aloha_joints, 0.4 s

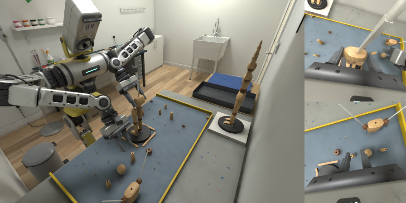R joints 117 39 -126 108 -105 55 74, 529 -180 143, 50 0 -87, 0 -100 0, 30. L joints 123 15 -108 115 -107 76 103, 454 6 241, 67 0 -74, 0 -100 0, 67. Torso joints 395. Base. Camera 867 -454 643, -49 68 -55, 82 58 -2
[2.153, 0.260, -1.884, 2.007, -1.863, 1.322, 1.806, 0.61, 2.047, 0.689, -2.197, 1.880, -1.841, 0.963, 1.291, 0.27, 0.395, 0.000, 0.000, 0.000]

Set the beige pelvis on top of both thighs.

[2.157, 0.238, -1.872, 2.018, -1.855, 1.338, 1.833, 0.52, 2.047, 0.690, -2.198, 1.881, -1.841, 0.963, 1.291, 0.27, 0.395, 0.000, 0.000, 0.000]
